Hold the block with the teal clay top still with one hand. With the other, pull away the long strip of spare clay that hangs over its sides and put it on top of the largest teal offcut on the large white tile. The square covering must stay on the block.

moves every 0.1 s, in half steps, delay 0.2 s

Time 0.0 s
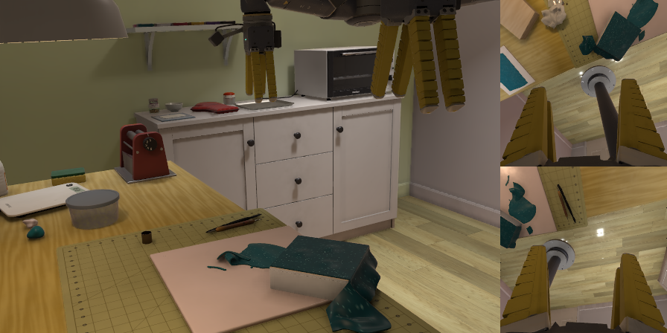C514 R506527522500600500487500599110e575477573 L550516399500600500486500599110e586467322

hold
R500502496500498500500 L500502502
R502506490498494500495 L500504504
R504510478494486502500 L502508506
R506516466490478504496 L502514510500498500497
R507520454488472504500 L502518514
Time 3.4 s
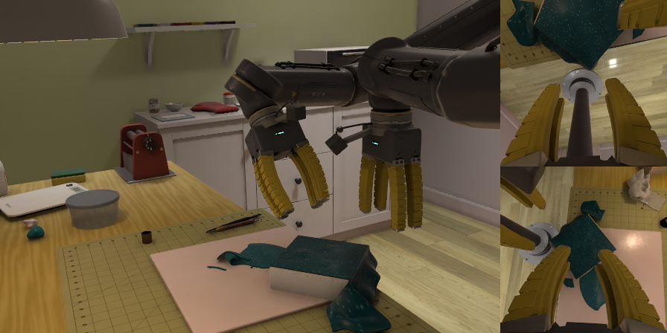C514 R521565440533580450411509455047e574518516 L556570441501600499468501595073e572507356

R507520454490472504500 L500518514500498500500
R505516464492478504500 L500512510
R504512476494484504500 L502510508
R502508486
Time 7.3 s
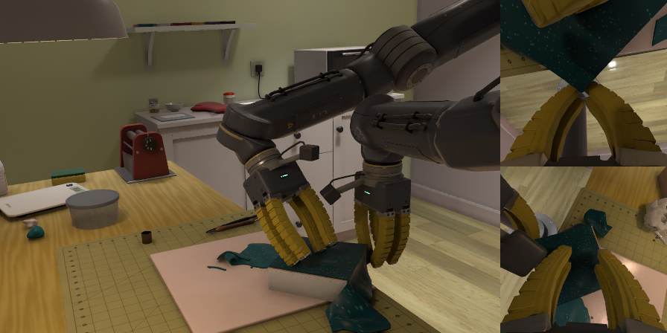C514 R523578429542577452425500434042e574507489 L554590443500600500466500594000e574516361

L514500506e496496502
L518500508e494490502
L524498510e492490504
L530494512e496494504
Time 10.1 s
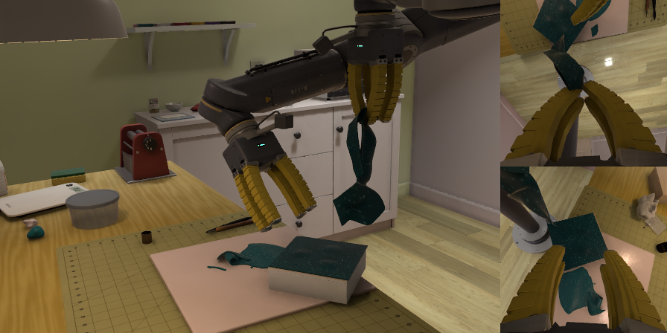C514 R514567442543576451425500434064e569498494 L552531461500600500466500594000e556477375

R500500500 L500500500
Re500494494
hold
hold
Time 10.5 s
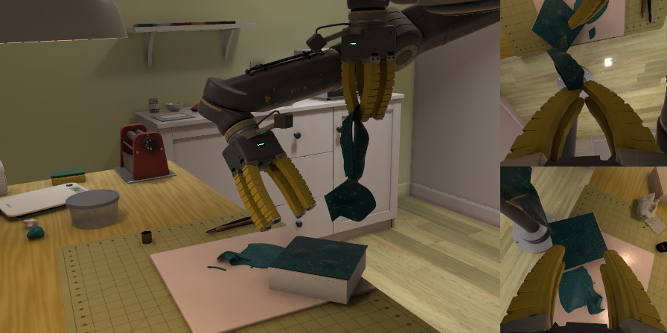C514 R514568443542577452425500434064e569499494 L551530462500600500466500594000e556477376

hold
hold
hold
hold
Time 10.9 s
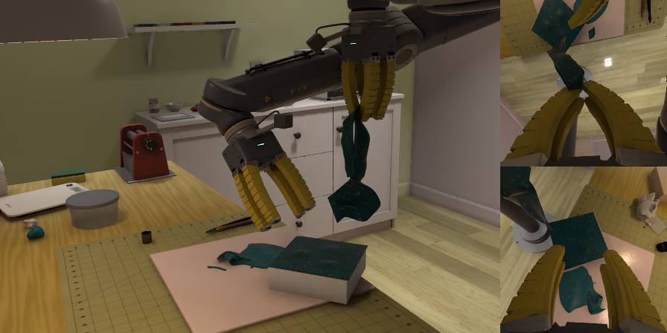C514 R514568442542577452425500434064e569498494 L551530462500600500466500594000e556477376

hold
hold
hold
hold
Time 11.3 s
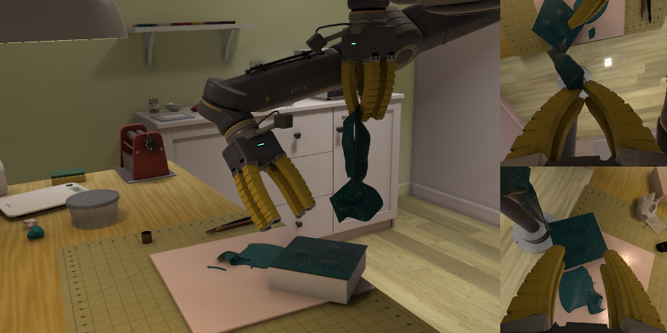C514 R514568442542577452425500434064e569498494 L551530462500600500466500594000e556477376

hold
hold
hold
hold
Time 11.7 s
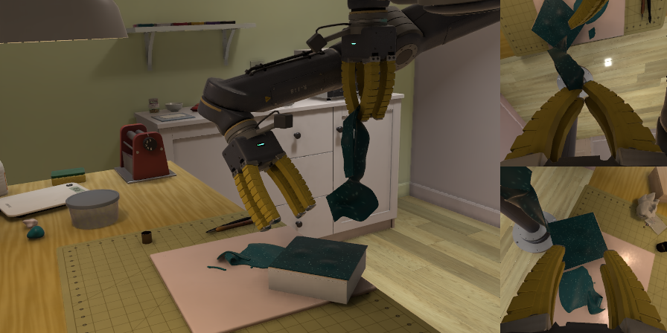C514 R514568442542577452425500434064e569498494 L551530462500600500466500594000e556477376

hold
hold
hold
hold
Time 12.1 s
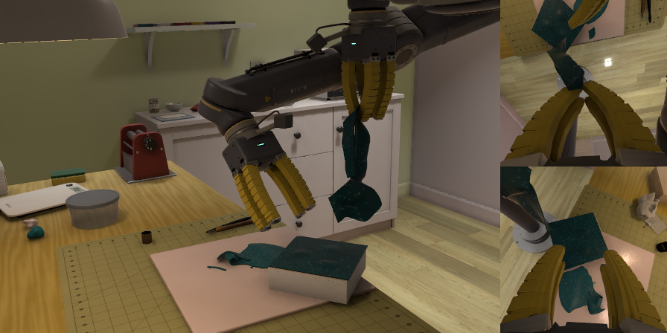C514 R514568442542577452425500434064e569498494 L551530462500600500466500594000e556477376

hold
hold
hold
hold
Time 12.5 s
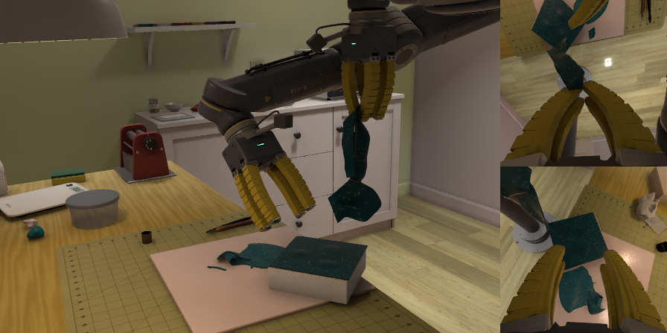C514 R514568442542577452425500434064e569498494 L551530461500600500466500594000e556477376

hold
hold
hold
hold
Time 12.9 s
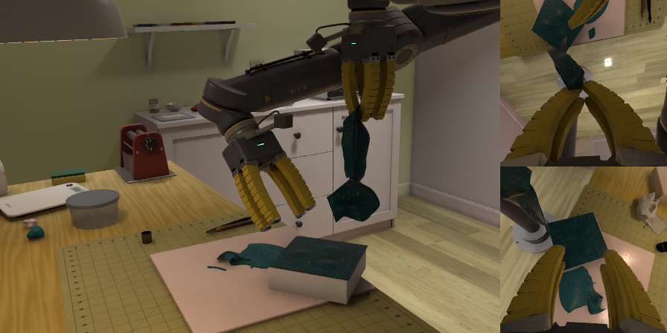C514 R514568442542577452425500434064e569498494 L551530462500600500466500594000e556477376

hold
hold
hold
hold
hold
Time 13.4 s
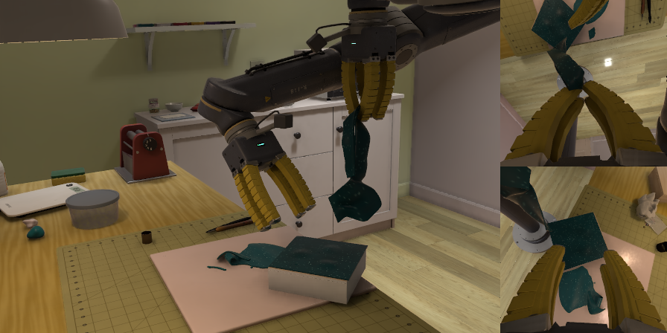C514 R514568442542577452425500434064e569498494 L551530462500600500466500594000e556477376

hold
R498498512500502500540 L498498502
R496494528500506498540 L494498502
R497492556498510498540 L492496506
R495486572496514498540 L490496506e498504506
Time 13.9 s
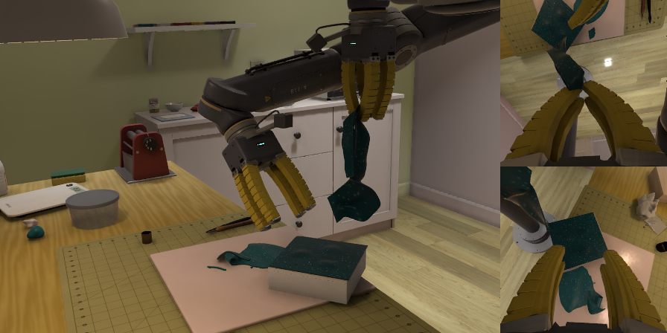C514 R514567444542577452425500434064e569503500 L551530462500600500466500594000e556477376

R493484590496516498534 L486494510
R491480600496518498500 L484494510500500500500
R491480604496520496500 L480490512
R491480606496520496500 L480490514
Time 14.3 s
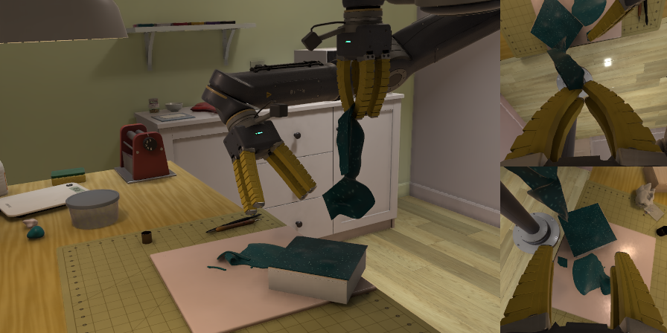C514 R513564460537576446418499443109e572514523 L548529463500600500466500594000e555476378

R491478602496520498500 L478490514
R491478602496520498500 L478492512
R491480604496518496500 L480492512
R489480602496518496500 L482492512
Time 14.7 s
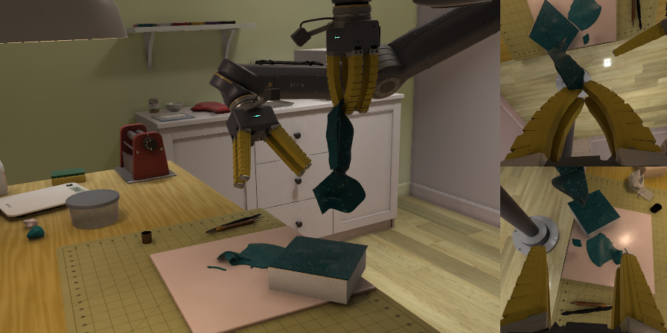C514 R511559482529574439410499456110e577518543 L544527466500600500467500594000e555474381

R491480592496518498500 L484492510
R493484580496516498500 L488494508
R495488558498510498500 L492496504
R497494540500506500500 L494498502
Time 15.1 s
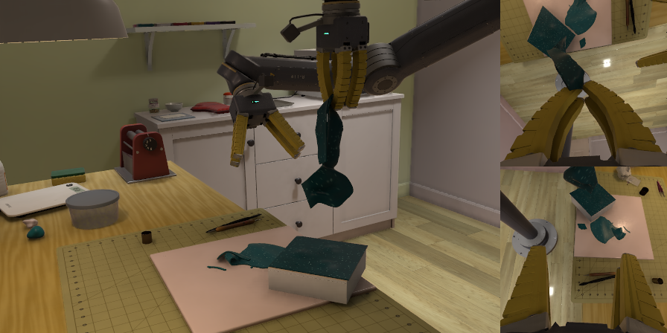C514 R509555503522572434405500468110e581517557 L540526468500600500467500594000e554472384

R498496518
hold
hold
hold
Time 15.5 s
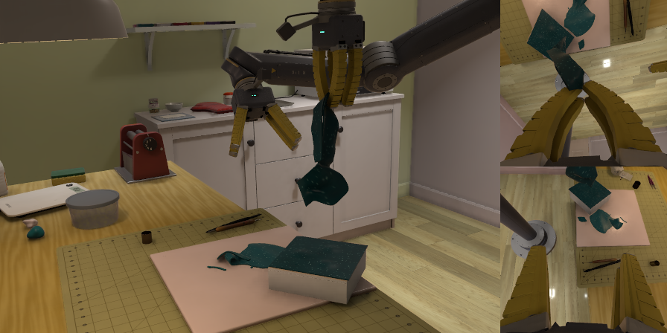C514 R508554510519571432404500472110e582516561 L539525469500600500467500594000e554472384

hold
hold
hold
hold
hold
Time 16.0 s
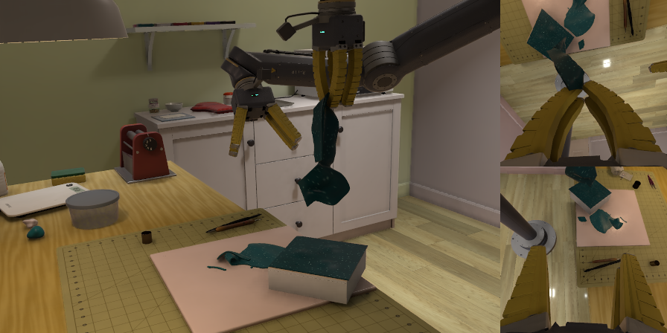C514 R508554510519571433404500472110e582516560 L539525469500600500467500594000e554472384

hold
L494500500
L484500502500498500500
L472500502500496500500
L462500503500494500500
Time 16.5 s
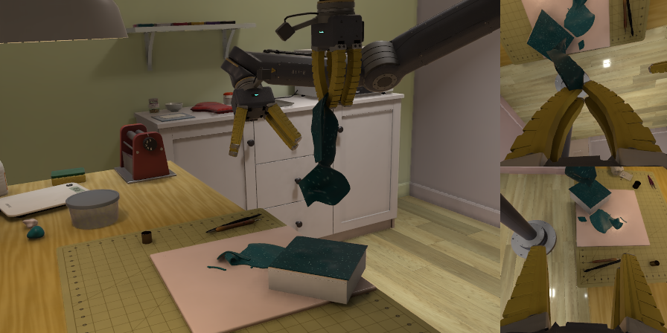C514 R508554510519571433404500472110e582516560 L538525469500600500466500594000e554472385

L450500505500490500500e498502514
L438500507500488502500e498502520
L432502505500488502500e496500524
L428504505500488502500
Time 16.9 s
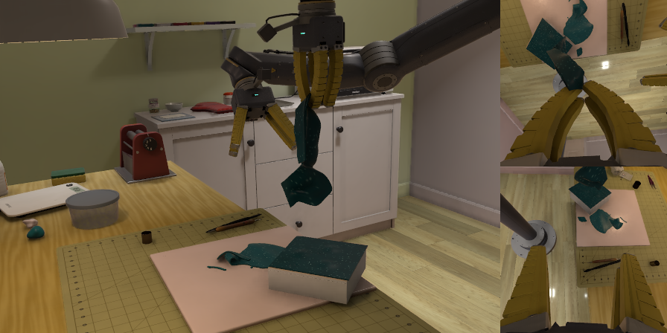C514 R508554510519571433404500472110e582516560 L528525470500600500460500592000e553472388

L434514505500488500500
L444524505500488500500
L458536505500488502500
L470548504500488502500
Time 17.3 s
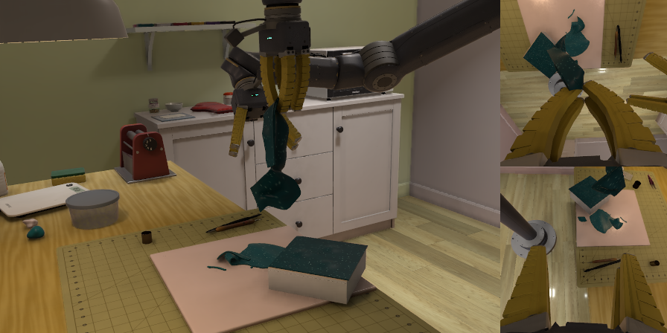C514 R508554510519571433404500472110e582516561 L514528471501600500452500588000e553472394

L482558502500490502500
L490566500500490502500
L496570498500492502500e508554502
L498570496500494502500
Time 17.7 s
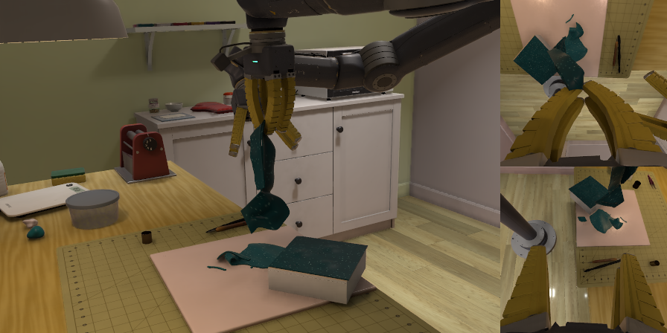C514 R508554510519571433404500472110e582516560 L509540471501600500445500584000e553479398

L498570494
L498568490500496500500
L498568488
L496564488
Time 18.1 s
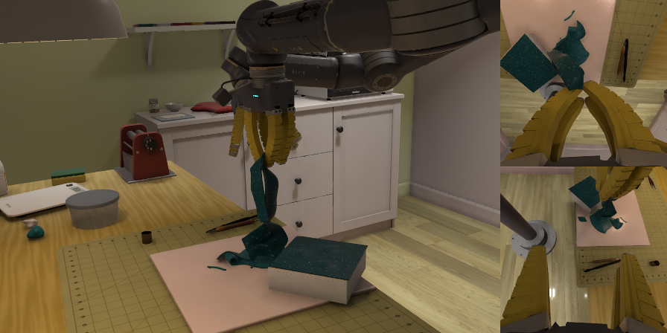C514 R508554510519571433404500472110e582516560 L509555470500600500443500582000e555489398

L496564488
L498562488
L498558488e514542498
L498554492
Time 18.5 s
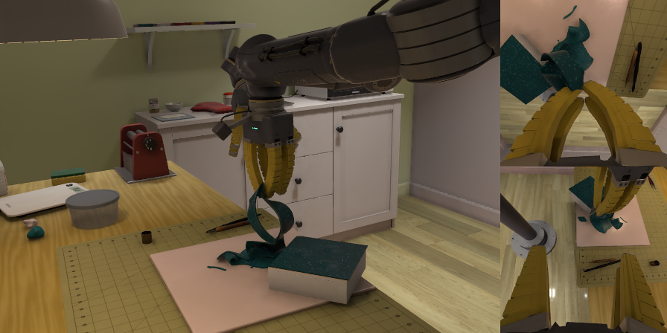C514 R508554510519571433404500472110e582516561 L508569467501600500442500582000e557497398

L498548496
L500540496
L500532496
L500522498
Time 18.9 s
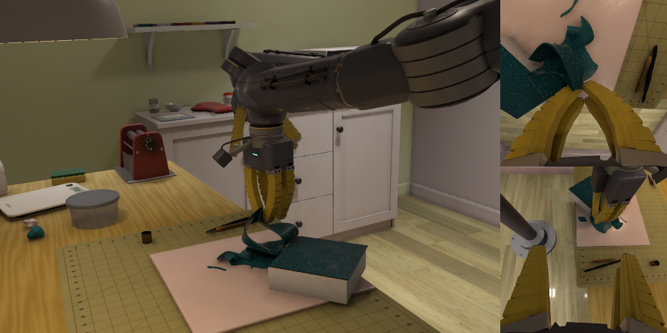C514 R508554510519571433404500472110e582516561 L508579466501600500442500582000e560504399

L500514500
L500510500
hold
hold
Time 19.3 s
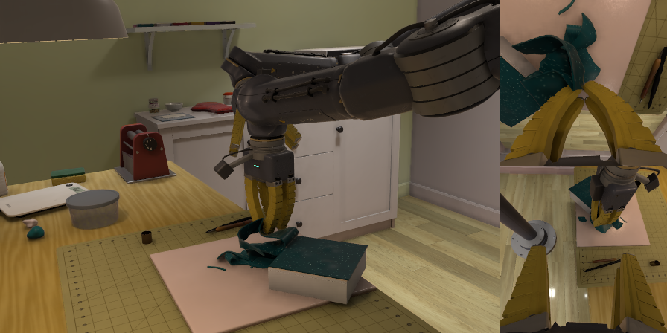C514 R508554510519571433404500472110e582516560 L508583466500600500442500582000e561506400

L500500500
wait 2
L496496502
L494492502
L488488504
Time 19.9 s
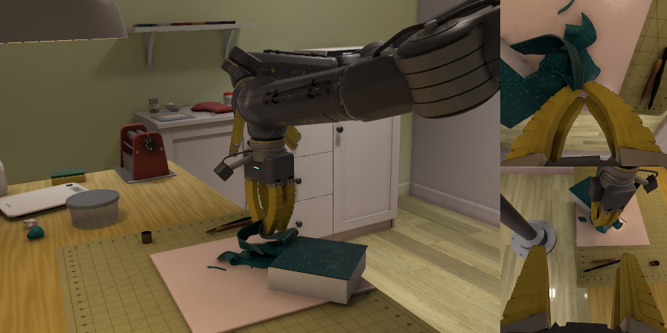C514 R508554510519571433404500472110e582516560 L508583466500600500442500582000e561506401

L484488504
L480492506
L480498508
L480506506
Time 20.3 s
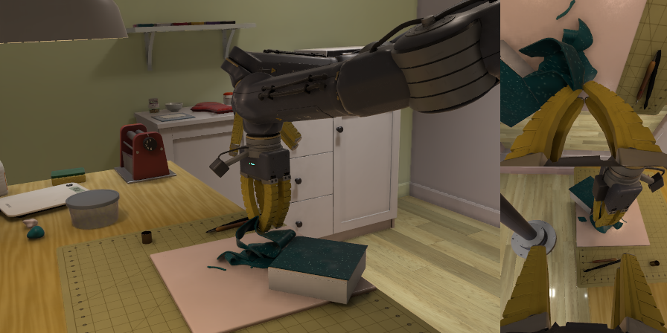C514 R508554510520571433404500472110e582516560 L505581467500600500442500582000e560504403

L482512504
L488512504
L492508502
hold
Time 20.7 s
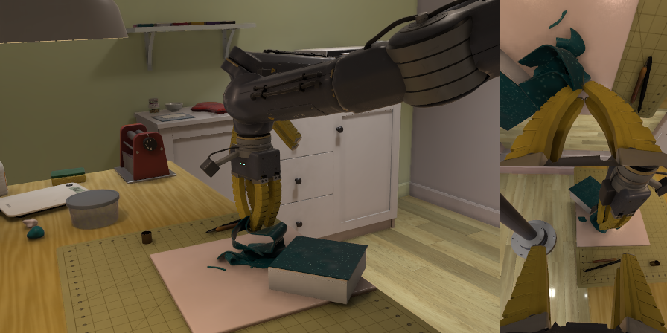C514 R508554510520571433404500472110e582516560 L501582468501600500442500582000e560504409

L500502500
hold
hold
L500508500
L500514500
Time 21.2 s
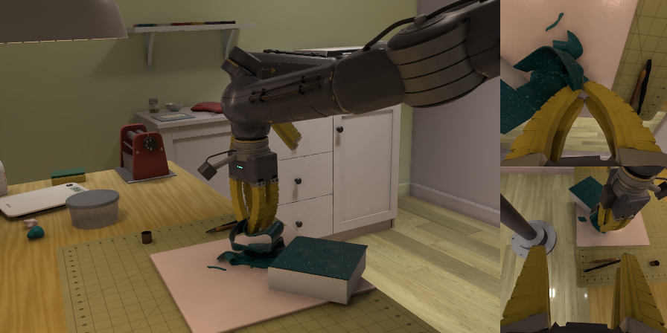C514 R508554510519571433404500472110e582516560 L500583468500600500442500582000e560504409

L500516500
L498514500500500502524
hold
L500504500
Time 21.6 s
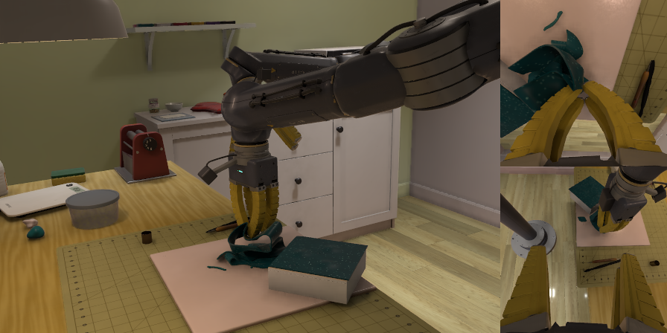C514 R508554510519571433404500472110e582516560 L500586468500600500442500582000e561505411

hold
hold
hold
hold
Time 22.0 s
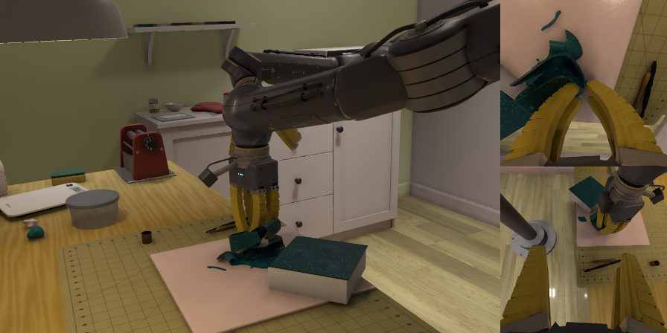C514 R508554510519571433404500472110e582516560 L500586468500600500442500582023e561506411

hold
hold
L498500502
L498498504
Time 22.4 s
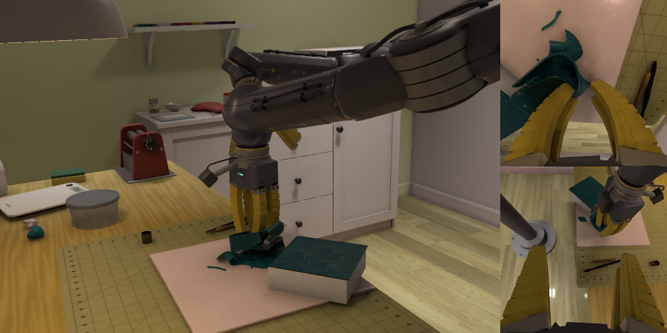C514 R508554510519571433404500472110e582516560 L500586468500600500442500582025e561506411

L498492506
L500486504500500500506
L504474504
L506462506500500500520
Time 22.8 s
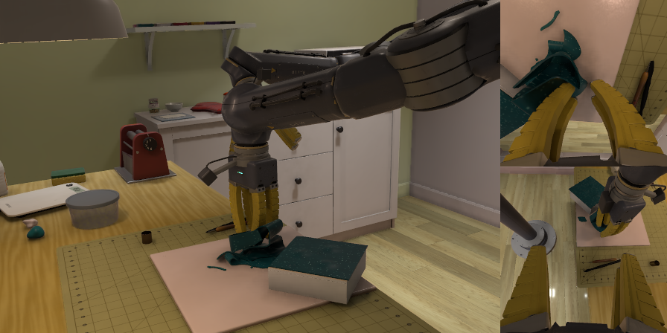C514 R508554510520571433404500472110e582516560 L500585469500600500442500582025e561505411

L510448508
L516442512500500498521e490476480
L526434518e490474478
L536430525500500498529
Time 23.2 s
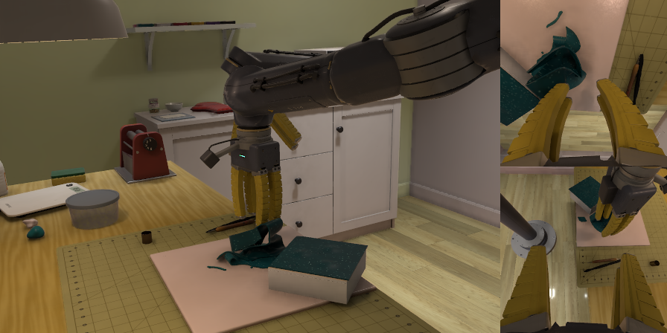C514 R508554510520571433404500472110e582516560 L502575471499600500442500582055e559500407

L547428535
L553428541500500500529
L555432543
L553438539500500498517
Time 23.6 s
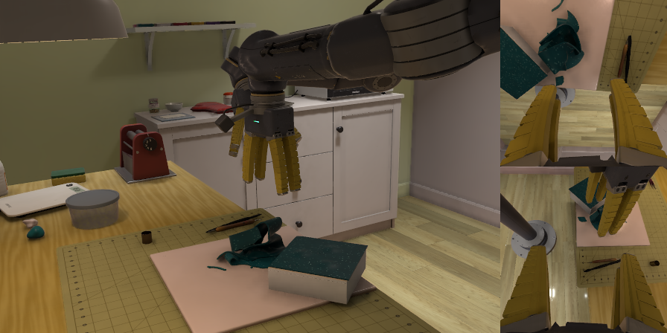C514 R508554510520571433404500472110e582516560 L512560478499600500442499582093e556493404

L540454531
L526470520e498492508
L512486510
L504496504
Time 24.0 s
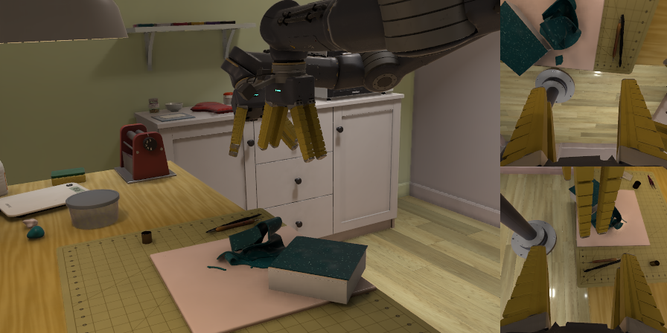C514 R508554510520571433404500472110e582516560 L520549484499600500442500582110e555488405

hold
hold
hold
hold
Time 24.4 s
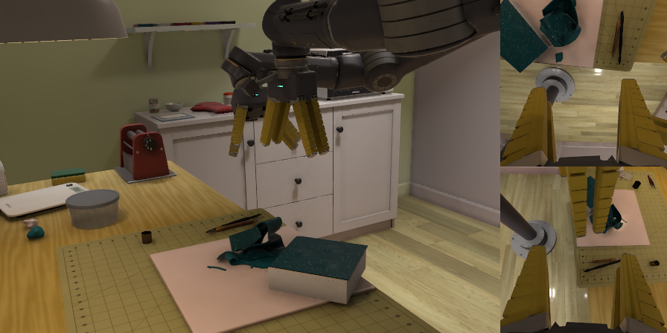C514 R508554510519571433404500472110e582516560 L521549485500600500442500582110e555488405

hold
hold
hold
hold
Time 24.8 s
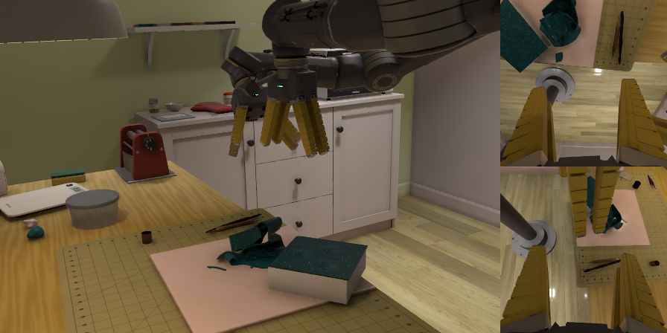C514 R508554510519571433404500472110e582516560 L521549485500600500442500582110e555488406

hold
hold
hold
hold
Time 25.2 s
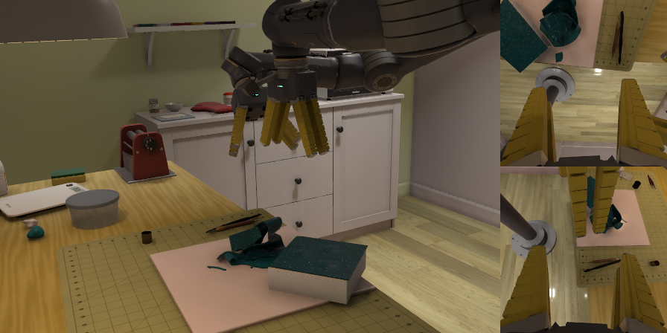C514 R508554510519571433404500472110e582516560 L521549485500600500442500582110e555488406

done
